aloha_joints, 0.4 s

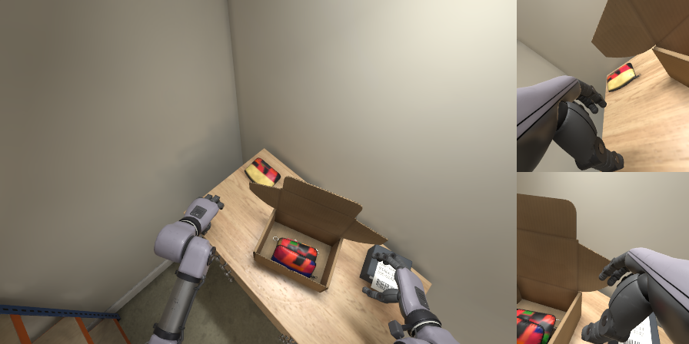R joints -17 9 126 26 -55 18, 432 -215 1077, 24 49 -84, 97 -13 21, 73, tips 15 3 124, 24 90 126, 5 91 125, -15 91 122, -38 93 108. L joints -11 -5 113 -6 -55 -9, 442 265 1006, 17 12 -98, -98 9 -16, 74, tips 15 -3 124, 25 -92 126, 5 -92 125, -15 -91 122, -35 -80 110. Torso joints 746. Base. Camera 224 24 1765, 49 18 -85, 35 -94 0
[-0.200, -0.084, 1.977, -0.113, -0.956, -0.151, 0.78, 0.015, -0.003, 0.124, 0.025, -0.092, 0.126, 0.005, -0.092, 0.125, -0.015, -0.091, 0.122, -0.035, -0.080, 0.110, -0.290, 0.150, 2.205, 0.451, -0.952, 0.314, 0.76, 0.015, 0.003, 0.124, 0.024, 0.090, 0.126, 0.005, 0.091, 0.125, -0.015, 0.091, 0.122, -0.038, 0.093, 0.108, 0.746, 0.000, 0.000, 0.000]

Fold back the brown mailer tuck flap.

[-0.214, -0.073, 2.006, 0.137, -0.944, -0.520, 0.48, 0.015, -0.016, 0.124, 0.023, -0.079, 0.125, 0.005, -0.078, 0.125, -0.014, -0.079, 0.122, -0.034, -0.077, 0.110, -0.098, 0.224, 2.241, 0.637, -1.121, 0.524, 0.60, 0.015, 0.014, 0.124, 0.024, 0.083, 0.126, 0.005, 0.083, 0.125, -0.014, 0.079, 0.122, -0.035, 0.080, 0.109, 0.746, 0.000, 0.000, 0.000]
